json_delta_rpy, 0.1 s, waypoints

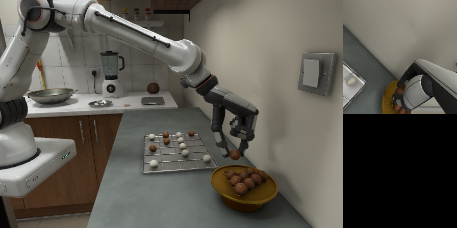R 808 6 114, 6 -23 -97, 95 30 -1, 10, tips 21 44 176, 22 87 178, 9 63 92, -15 60 82, -31 58 74. Base. Camera 727 -586 397, -16 94 -29, 99 16 -2

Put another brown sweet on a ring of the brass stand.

{"arm": {"position": {"x": 6.2, "y": -13.2, "z": -2.0}, "rotation": {"roll": -1.2, "pitch": -0.9, "yaw": -1.4}, "grip": 0.00, "thumb": {"thumb_x": 0.5, "thumb_y": 6.4, "thumb_z": -1.0}, "index": {"index_x": 0.8, "index_y": -6.7, "index_z": -1.8}, "middle": {"middle_x": -0.1, "middle_y": -0.6, "middle_z": 0.5}, "ring": {"ring_x": 0.2, "ring_y": -0.3, "ring_z": -0.2}, "little": {"little_x": 0.9, "little_y": -0.6, "little_z": 0.5}}, "base": {"forward": 0.6, "left": -0.1, "turn_left": 0.0}}
